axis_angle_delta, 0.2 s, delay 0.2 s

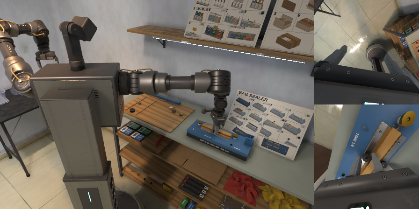R 148 -718 84, 0 0 -100, 100 5 0, 31. L 534 381 358, 0 0 -100, 0 -100 0, 110. Base. Camera -819 -331 864, 86 -2 -52, -3 -100 -1

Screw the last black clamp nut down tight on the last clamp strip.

right position: 0.0 0.0 0.0; rotation: 0.00 0.00 1.00 50.0
left position: 0.0 0.0 0.0
base: 0.0 0.0 0.0
